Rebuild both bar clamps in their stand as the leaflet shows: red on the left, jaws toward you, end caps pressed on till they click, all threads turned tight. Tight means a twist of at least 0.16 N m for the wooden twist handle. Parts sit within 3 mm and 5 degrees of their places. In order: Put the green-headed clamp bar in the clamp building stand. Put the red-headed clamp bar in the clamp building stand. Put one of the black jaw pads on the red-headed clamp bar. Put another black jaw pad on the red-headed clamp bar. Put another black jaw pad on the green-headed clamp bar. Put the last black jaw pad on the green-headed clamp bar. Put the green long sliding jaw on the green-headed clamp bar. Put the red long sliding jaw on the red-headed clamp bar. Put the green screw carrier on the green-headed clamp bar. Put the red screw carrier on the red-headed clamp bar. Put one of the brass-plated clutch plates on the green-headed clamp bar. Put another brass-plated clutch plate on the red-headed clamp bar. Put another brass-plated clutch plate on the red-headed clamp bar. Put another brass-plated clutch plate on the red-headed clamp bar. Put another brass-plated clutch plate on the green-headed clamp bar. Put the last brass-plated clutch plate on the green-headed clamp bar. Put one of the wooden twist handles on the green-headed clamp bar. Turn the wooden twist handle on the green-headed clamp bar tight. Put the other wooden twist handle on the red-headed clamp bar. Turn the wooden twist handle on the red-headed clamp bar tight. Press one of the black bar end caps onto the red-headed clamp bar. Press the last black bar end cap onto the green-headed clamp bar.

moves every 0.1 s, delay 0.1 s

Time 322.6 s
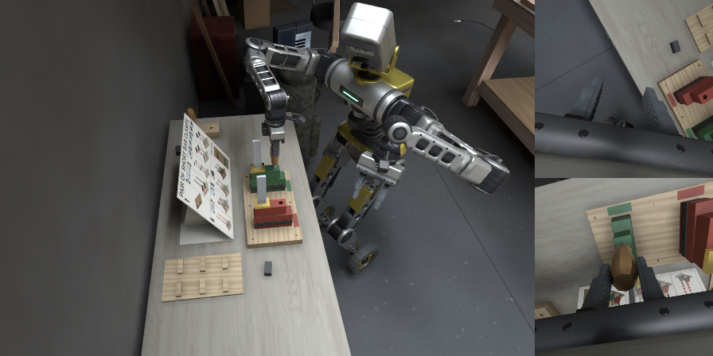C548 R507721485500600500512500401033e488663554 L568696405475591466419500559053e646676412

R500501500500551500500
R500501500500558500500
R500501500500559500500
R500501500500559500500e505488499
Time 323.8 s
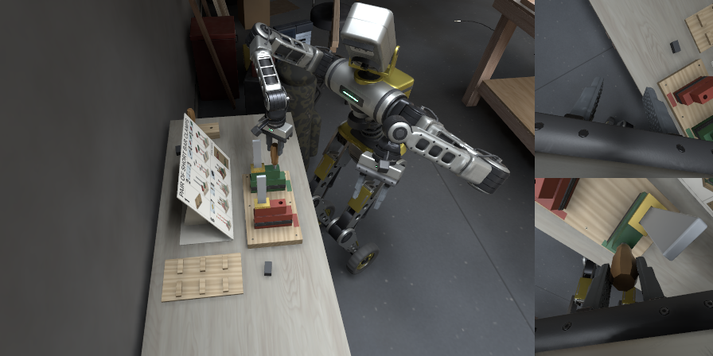C548 R507722485500600500424500566033e495649553 L568696405475591466419500559053e646676412

R500501500500559500500
R500501500500559500500
R500501500500559500500
R500501500500559500500e516484495
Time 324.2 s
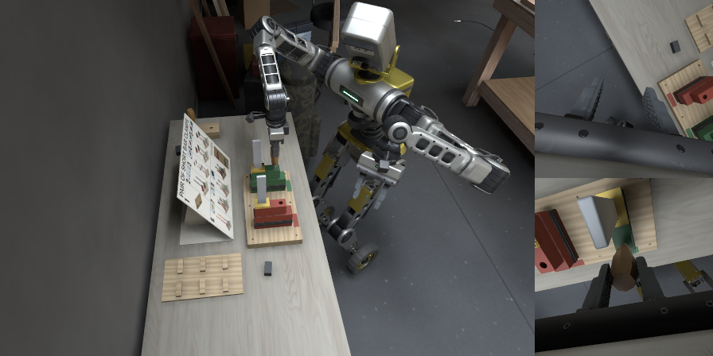C548 R507722485500600500503500600033e499643552 L568696405475591466419500559053e646676412

R500501500500559500500
R500501500500559500500
R500501500500557500500
R500501500500551500500
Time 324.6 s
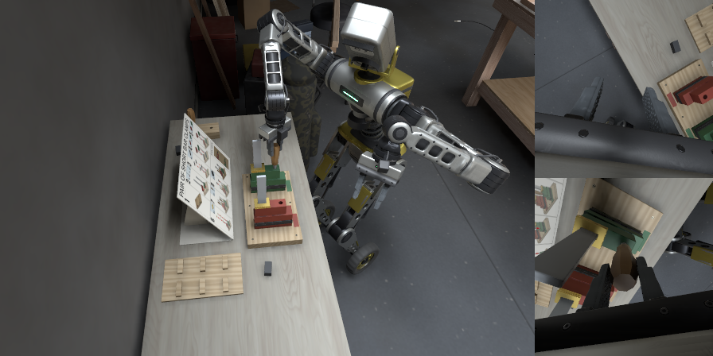C548 R507722485500600499579500561033e506636550 L568696405475591466419500559053e646676412

R501501500500545500500e528482487
R500501500500532500500e533481485
R500501500500515500500
hold
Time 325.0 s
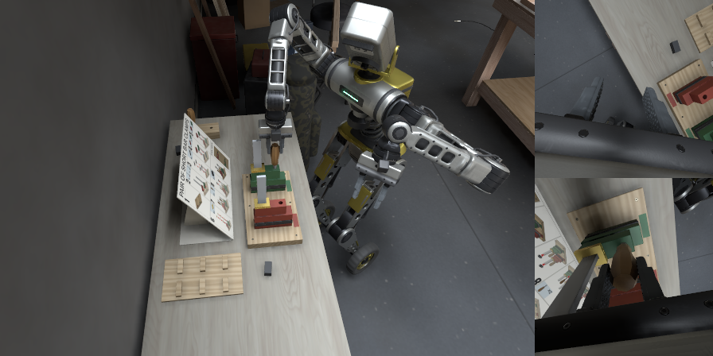C548 R507722485500600499600500501033e517629546 L568696405475591466419500559053e646676412

hold
R500501500500499500514
hold
hold
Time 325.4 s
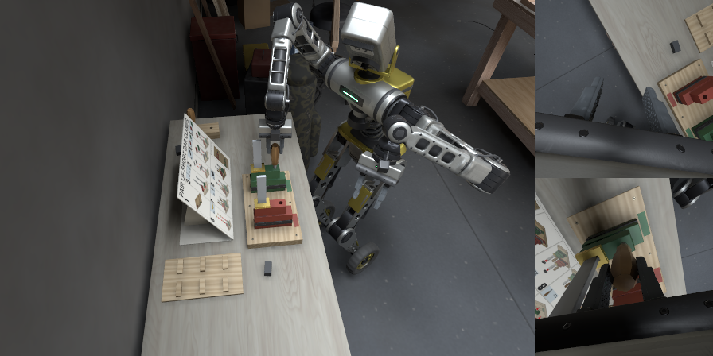C548 R507722485500600499600500497045e518629545 L568696405475591466419500559053e646676412

R500499500500484500500
R500499500500461500500
R499500500500446500500
R500500500500442500500e473518511
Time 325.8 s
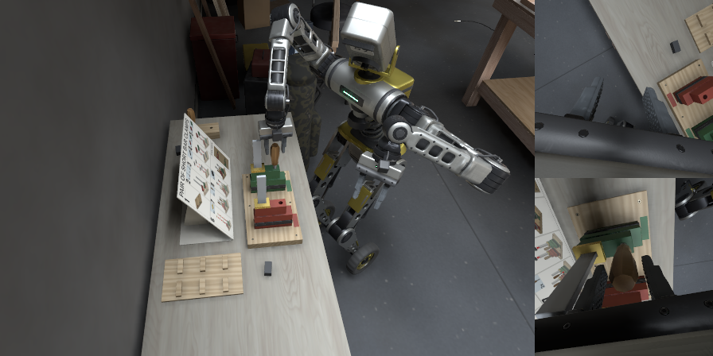C548 R507722485500600499597500524047e515630546 L568696405475591466419500559053e646676412

R500500500500441500500
R499500500500441500500
R500500500500442500500
R500500500500442500500
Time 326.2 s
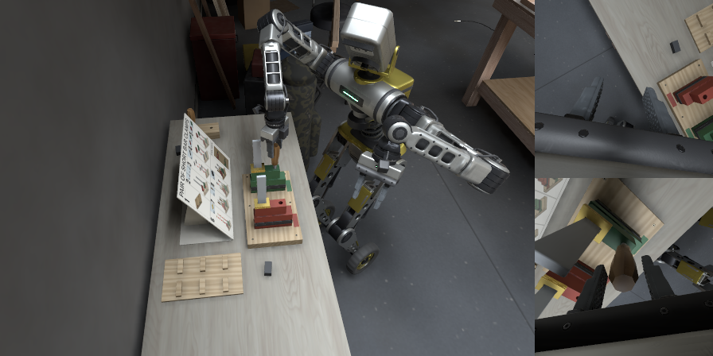C548 R507722485501600500543500590047e505638551 L568696405475591466419500559053e646676412

R500500500500441500500
R500500500500441500500
R500500500500442500500
R500500500499442500500
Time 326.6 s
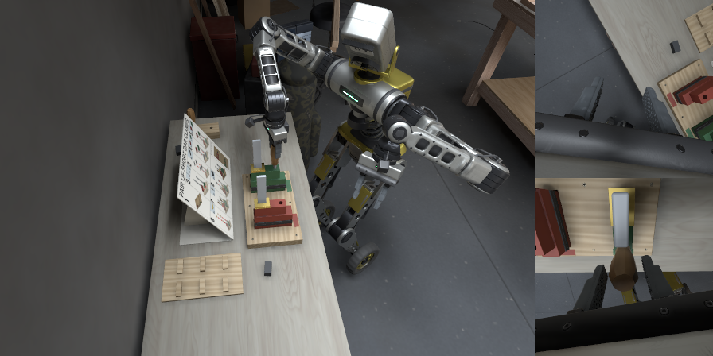C548 R507722485501600501458500591047e498645552 L568696405475591466419500559053e646676412

R500501500499441500500
R500501500500441500500e493511501
R500500500500441500500
R500500500500441500500
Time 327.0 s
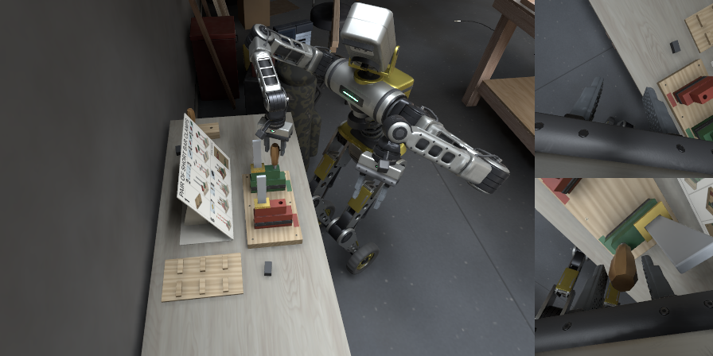C548 R507722485500600500403500526047e494651553 L568696405475591466419500559053e646676412

R500500500500442500500
R500500500500442500500e495510501
R500500500500441500500
R500500500500441500500
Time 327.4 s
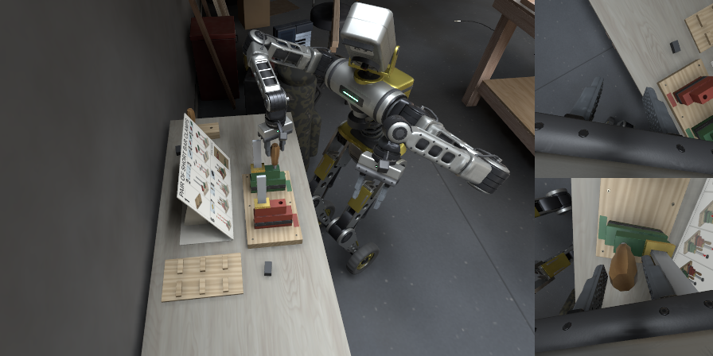C548 R507722485500600500418500442047e491656554 L568696405475591466419500559053e646676412

R500501500500441500500
R500500500500442500500e497508500
R500500500500457500500
R500500500500480500500
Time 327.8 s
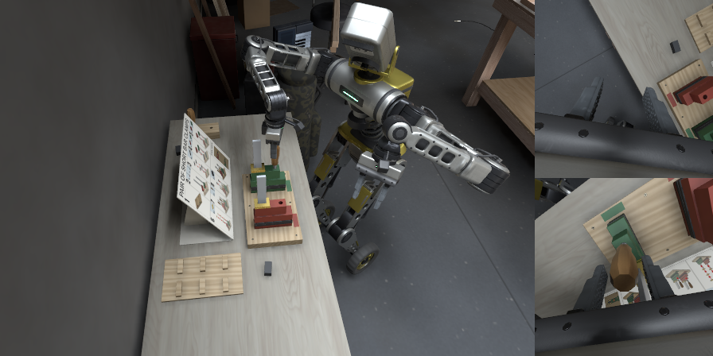C548 R507722485500600500492500400047e489661554 L568696405475591466419500559053e646676412

hold
hold
R500500500500500500460
R500500500500500500460
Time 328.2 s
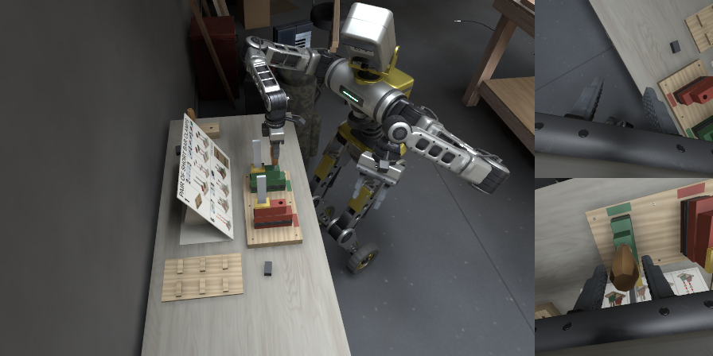C548 R507722485500600500510500401047e489662554 L568696405475591466419500559053e646676412

R500500500500500500467
hold
R500500500500506500500
R500500500500527500500
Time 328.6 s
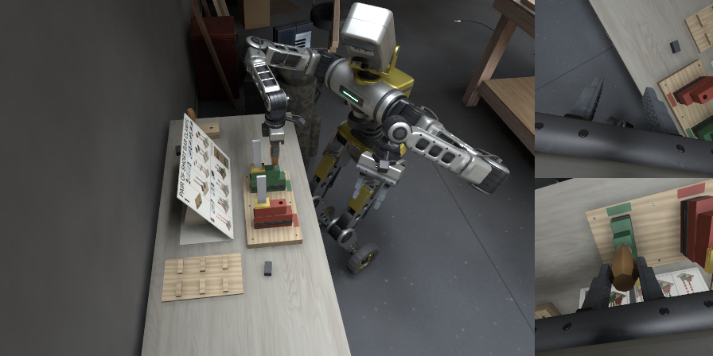C548 R507722485500600500509500400033e489662554 L568696405475591466419500559053e646676412

R500500500500548500500
R500500500500557500500e505488500
R500500500500559500500
R500500500500559500500
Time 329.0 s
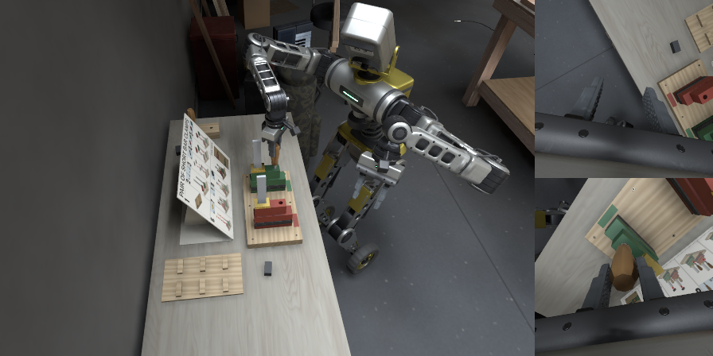C548 R507722485500600500443500418033e490659554 L568696405475591466419500559053e646676412

R500500500500559500500
R500500500500559500500e506487499
R500500500500559500500
R500500500500559500500
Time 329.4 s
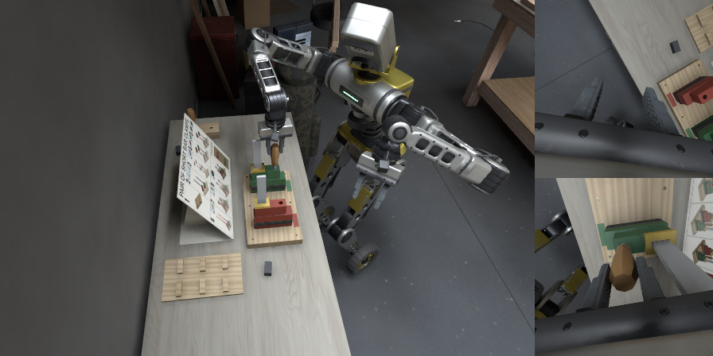C548 R507722485500600500400500491033e492654554 L568696405475591466419500559053e646676412

R500500501500559500500e508487498
R500500500501559500500
R500501500501559500500
R500501500500560500500e511485497
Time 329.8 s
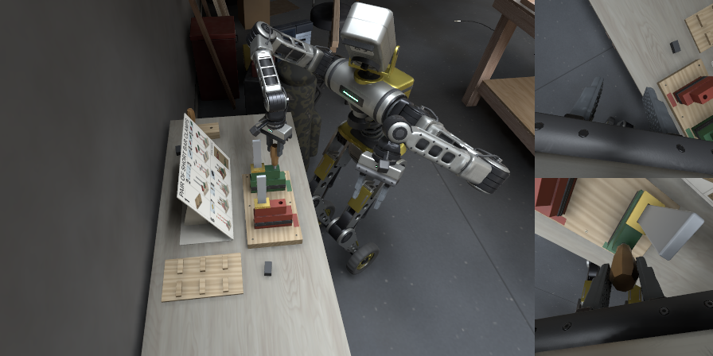C548 R507723484500600500430500571033e495649553 L568696405475591466419500559053e646676412

R500501501500560500500
R500501500500559500500
R500500500500559500500
R500501500500559500500e516484494
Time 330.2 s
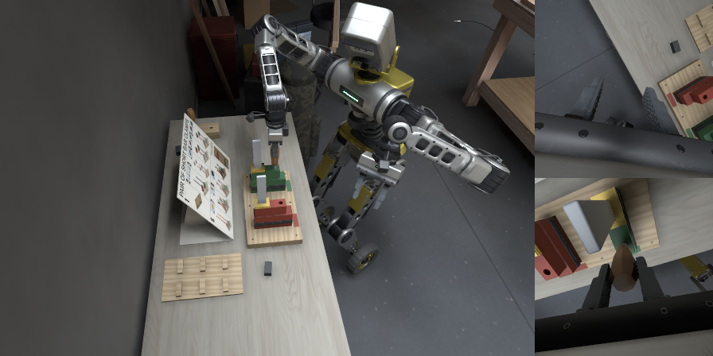C548 R507723485500600500511500599033e500642552 L568696405475591466419500559053e646676412

R500501500500559500500
R500501500500559500500
R500501500500557500500
R500500500500552500500
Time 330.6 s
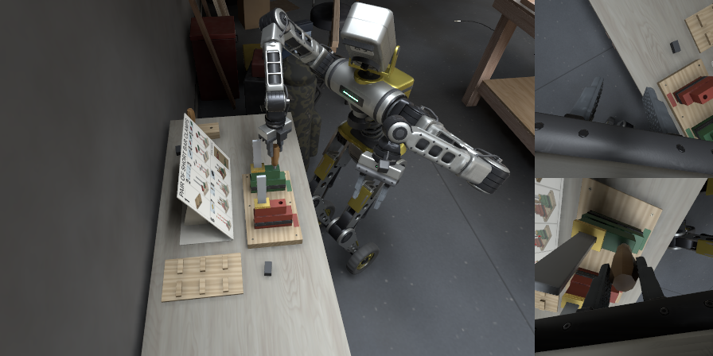C548 R507723484500600499584500554033e507636549 L568696405475591466419500559053e646676412

R500501501500546500500e524485490
R500501500500535500500e532484486
R500500500500518500500
hold
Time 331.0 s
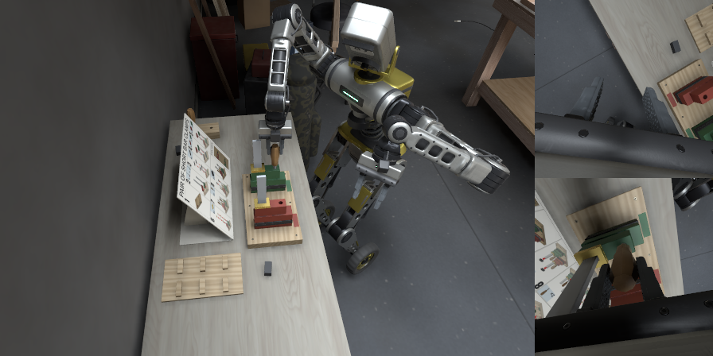C548 R507723484500600499600500497033e518629545 L568696405475591466419500559053e646676412

hold
R500500500500500500500
R500500500500500500514
hold
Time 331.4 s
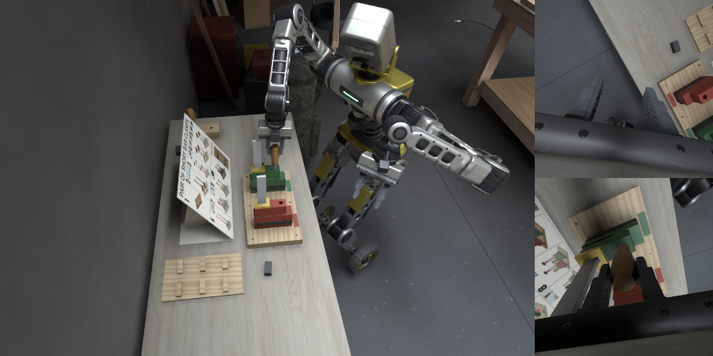C548 R507723484500600499600500495033e519629544 L568696405475591466419500559053e646676412

hold
hold
R500500500500489500500
R500500500500466500500
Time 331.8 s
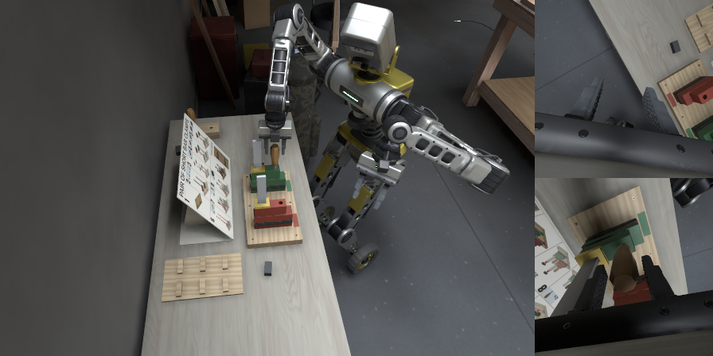C548 R507723484500600499600500497047e519629544 L568696405475591466419500559053e646676412

R500500500500447500500
R500500500500441500500e473516510
R500500500500441500500e466524513
R500500500500441500500e467527512
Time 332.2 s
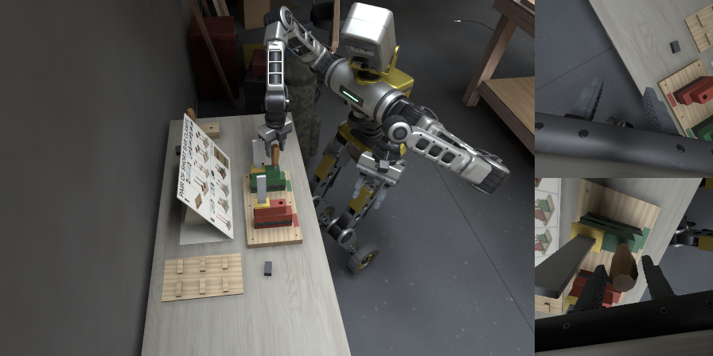C548 R507723485501600499574500567047e511633548 L568696405475591466419500559053e646676412

R499500500500441500500
R500500500500441501500
R500500500500441500500
R500501500500441500500
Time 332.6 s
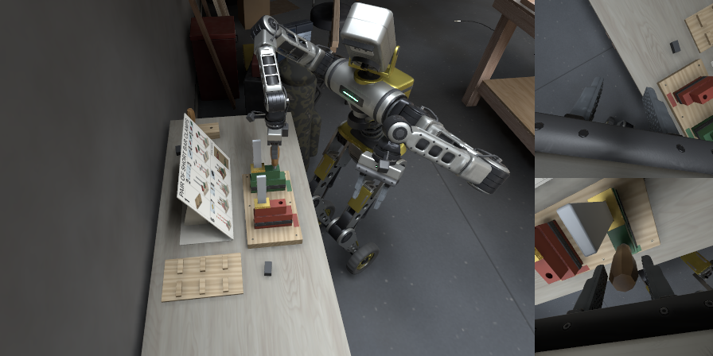C548 R507723485500600500494500600047e500643552 L568696405475591466419500559053e646676412

R500501500500441500500
R500500500500441500500e492512502
R500500500500441500500
R500500500500440500500
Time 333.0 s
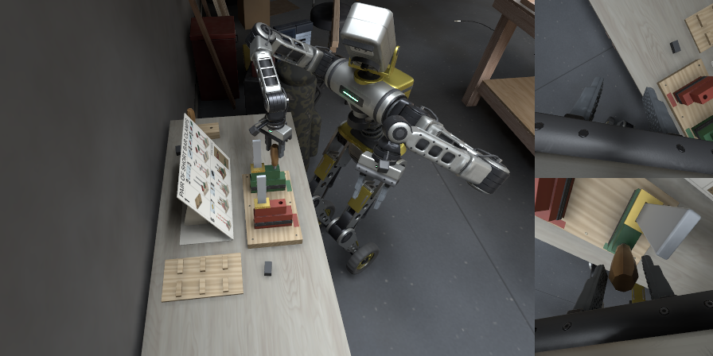C548 R507723485500600501419500559047e495650553 L568696405475591466419500559053e646676412

R500500500500440500500
R500500500500441500500e494511501
R500500500500441500500
R500500500500441500500
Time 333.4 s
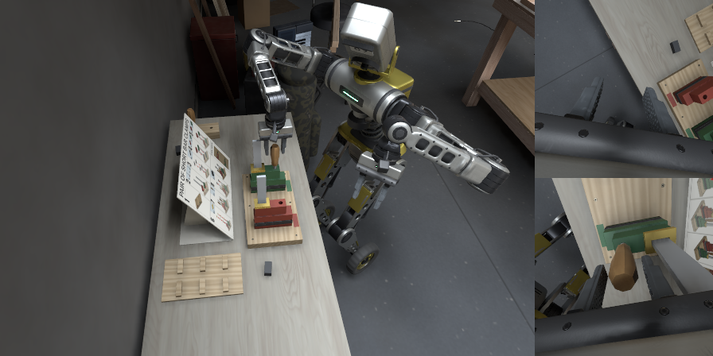C548 R507723485499600501403500474047e492655554 L568696405475591466419500559053e646676412

R500501500500440500500e495510501
R500501500500440500500
R500500500500441500500
R500500500500441500500
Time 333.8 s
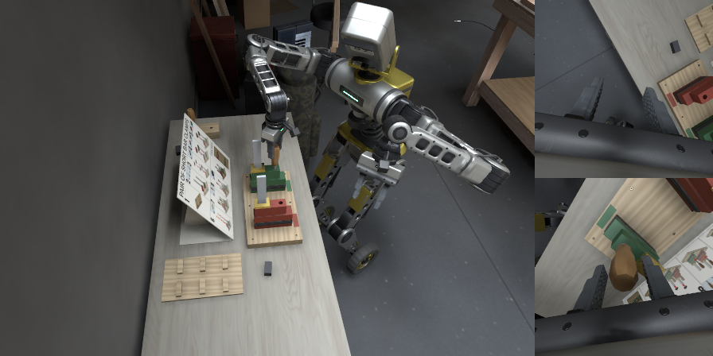C548 R507723485499600500459500409047e490660554 L568696405475591466419500559053e646676412

R500500500500452500500
R500500500501475500500
R500500500
R501500500500499500500
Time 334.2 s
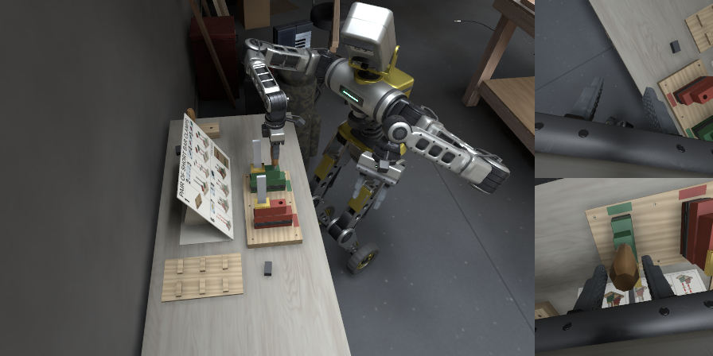C548 R507723485499600500514500401047e488664554 L568696405475591466419500559053e646676412

hold
hold
R500500500500501500460
R500500500500501500460
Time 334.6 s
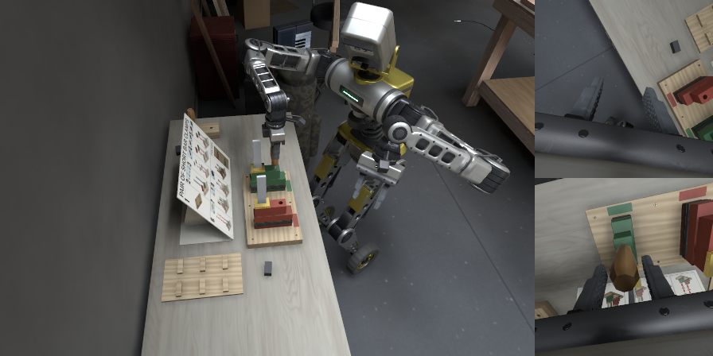C548 R507723485499600500514500401047e488664554 L568696405475591466419500559053e646676412

R500500500500500500460
R499500500500500500490
R500500500500511500490e502495500
R500500500500534500490
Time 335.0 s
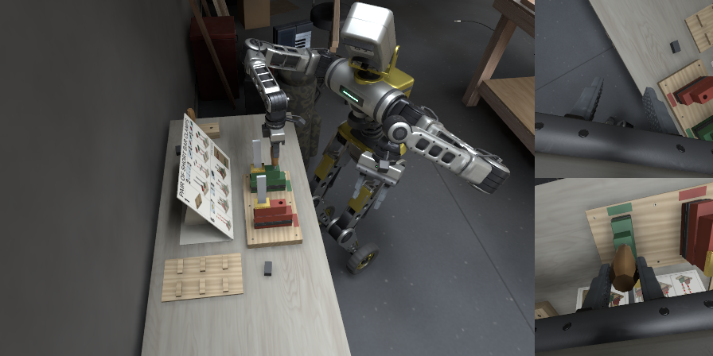C548 R507723485500600500512500401033e488664554 L568696405475591466419500559053e646676412

R500500500500552500500
R500500500500558500500e504489500
R500500500500559500500
R500500500500559500500
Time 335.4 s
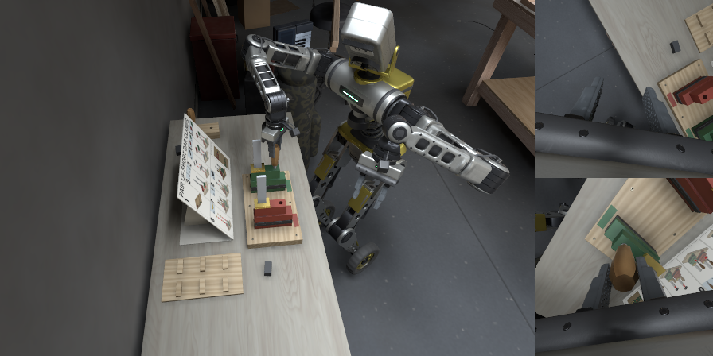C548 R507723485500600500441500419033e490660554 L568696405475591466419500559053e646676412

R500500501500559500500
R500500501500559500500e506487499
R500501500500559500500
R500501500501559500500
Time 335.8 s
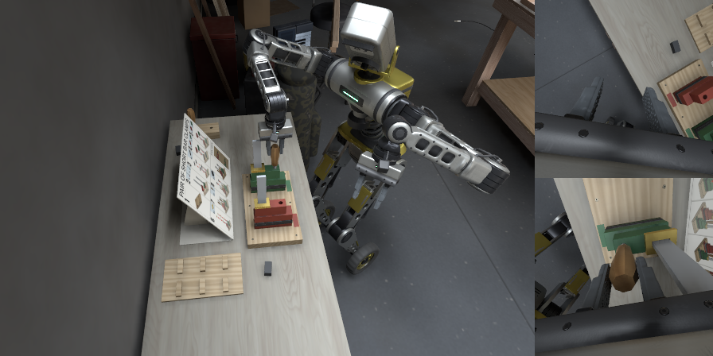C548 R507723485500600500400500495033e491656554 L568696405475591466419500559053e646676412

R500500500500559500500e508487498
R500500501500559500500
R500501501500559500500
R500501500501559500500e511485497
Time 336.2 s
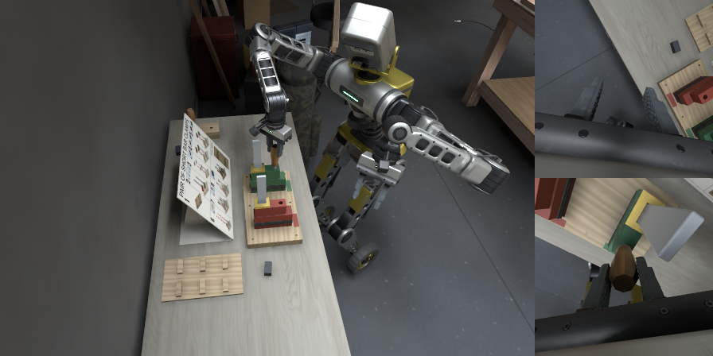C548 R507723485501600500432500574033e495650553 L568696405475591466419500559053e646676412

R500501500501559500500
R500501500500560500500
R500501501500560500500
R500501500500559500500
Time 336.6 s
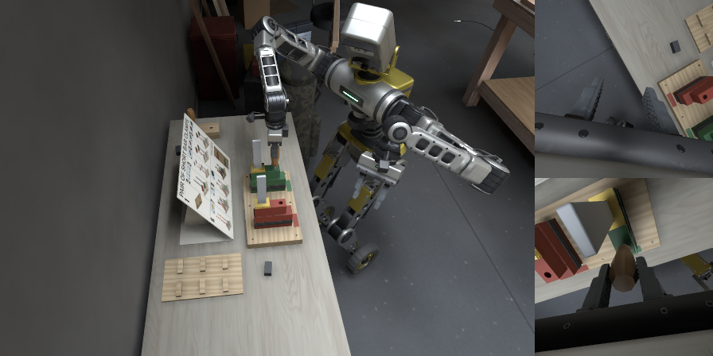C548 R507724485500600499515501599033e499644552 L568696405475591466419500559053e646676412

R500501500501558500500
R500501500500559500500e518483492
R500501500500556500500
R500501500500549500500
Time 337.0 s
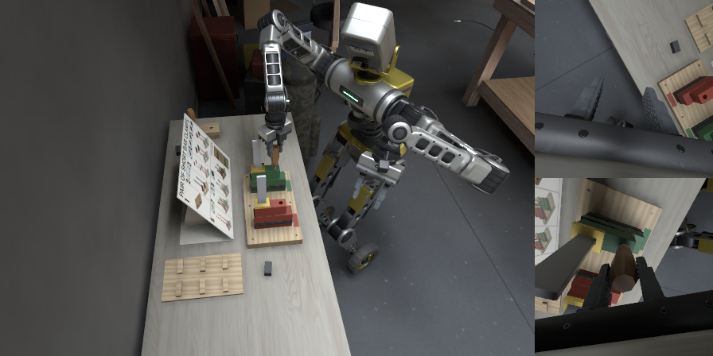C548 R507724485500600499585500552033e506637550 L568696405475591466419500559053e646676412

R501501501501544499500e528483488
R500501501500533500500e533482486
R500500501500516500500
R500500501501503500500
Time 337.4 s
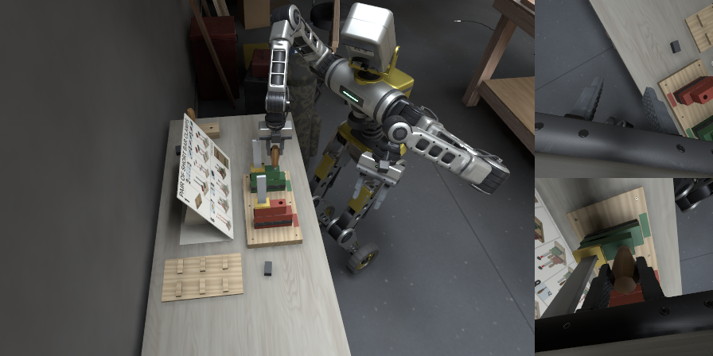C548 R507724484500600499600500501033e516630545 L568696405475591466419500559053e646676412

R500500501501497500500
R500500501500496500500
hold
hold
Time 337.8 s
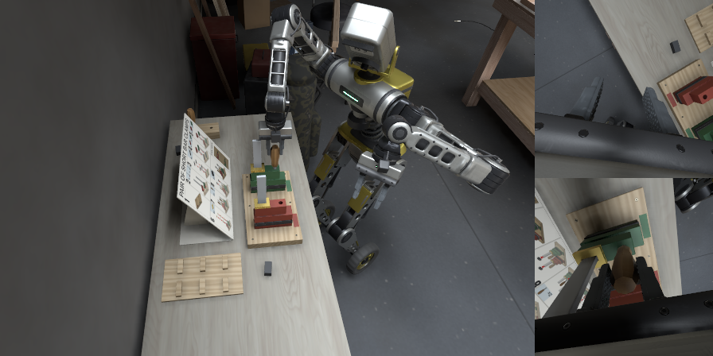C548 R507724485500600499600500504033e517630545 L568696405475591466419500559053e646676412

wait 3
R500500499
hold
hold
R500500499500499500516
hold
hold
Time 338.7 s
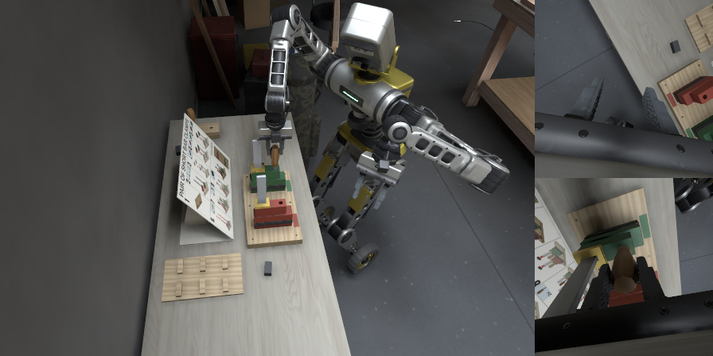C548 R507724484500600499600500504047e517630545 L568696405475591466419500559053e646676412

hold
R500499500
R500491500
R500481500
R501472501
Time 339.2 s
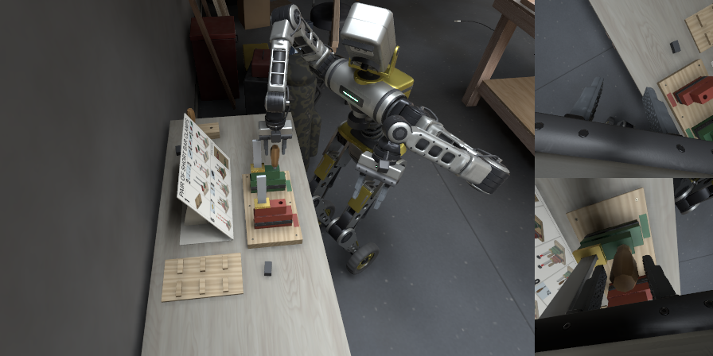C548 R507722484500600499600500505049e517630545 L568696405475591466419500559053e646676412

R501469506500499500500
R502481524500494500500
R502496542500489500500
R494503550500485500500
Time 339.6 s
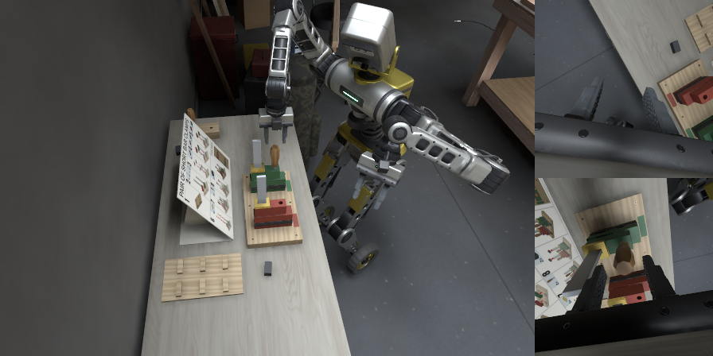C548 R508712489500600499600500508049e519625553 L568696405475591466419500559053e646676412

R486504550501483500500e483503548
R479505548501480499500e471516554
R474505547501478500500e465530558
R471506546501476500500e466540559
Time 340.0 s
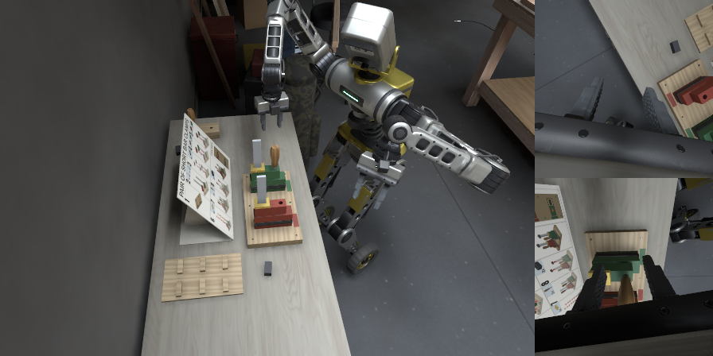C548 R503713510500600499594500533049e512627575 L568696405475591466419500559053e646676412

R468506544501475500500e472547556
R466506542501474500500e478551551
R464507540501473501500e485552545
R462507539501472501500e491549538
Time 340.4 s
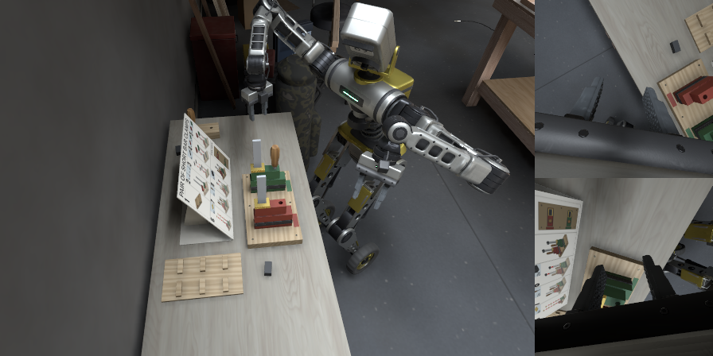C548 R490715529501600499576500566049e500646600 L568696405475591466419500559053e646676412

R461507539501471500500e496546532
R460507538501471500500e501536526
R459508536501471501500
R458508534501472501500
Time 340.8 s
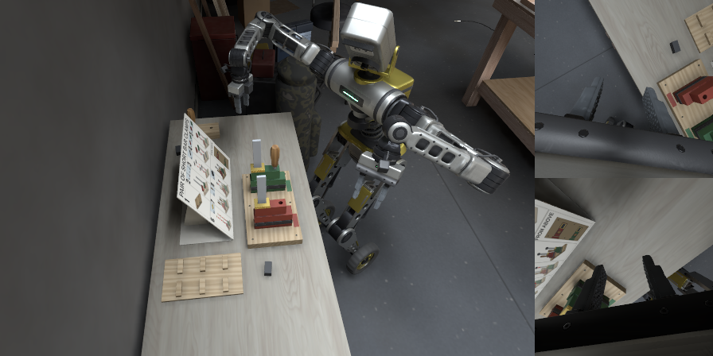C548 R474718546501600499541500591049e498665614 L568696405475591466419500559053e646676412

R457509533501472500500
R455509531500473500500
R454509530500474501500
R453509527500475501500
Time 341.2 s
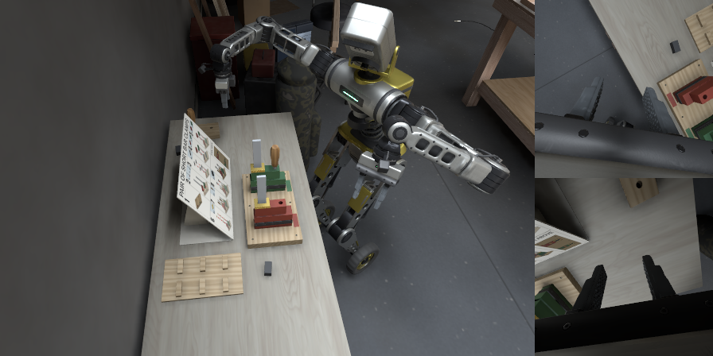C548 R456722560501600500501500600049e499671618 L568696405475591466419500559053e646676412

R452510523501476501500
R450512519501478501500
R450512514500481501500
R452513507500484501500
